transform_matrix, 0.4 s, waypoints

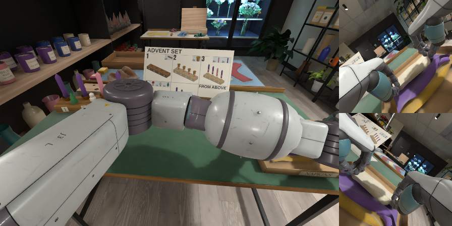R 682 -528 55, 35 1 -94, 92 18 34, 0, tips 22 50 152, 30 68 154, 7 64 152. L 664 -350 47, 33 0 -94, -93 17 -33, 0, tips 22 -53 151, 31 -68 153, 6 -66 152. Base. Head 4 37. Camera 263 6 448, 80 6 -60, 7 -100 0
right matrix: -0.168 0.923 0.345 0.682 0.984 0.177 0.007 -0.528 -0.055 0.341 -0.939 0.055; gripper: 0.000; thumb: 0.022 0.050 0.152; index: 0.030 0.068 0.154; middle: 0.007 0.064 0.152
left matrix: -0.162 -0.928 0.334 0.664 -0.985 0.174 0.004 -0.350 -0.062 -0.329 -0.942 0.047; gripper: 0.000; thumb: 0.022 -0.053 0.151; index: 0.031 -0.068 0.153; middle: 0.006 -0.066 0.152
base: 0.000 0.000 0.000
head: 0.069 0.647

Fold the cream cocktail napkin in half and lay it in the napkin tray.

right matrix: -0.168 0.924 0.344 0.678 0.984 0.177 0.006 -0.529 -0.055 0.340 -0.939 0.049; thumb: 0.024 0.072 0.143; index: 0.029 0.053 0.148; middle: 0.006 0.061 0.151
left matrix: -0.162 -0.929 0.333 0.660 -0.985 0.173 0.005 -0.349 -0.062 -0.327 -0.943 0.041; thumb: 0.024 -0.071 0.143; index: 0.030 -0.056 0.148; middle: 0.006 -0.064 0.151
head: 0.070 0.646
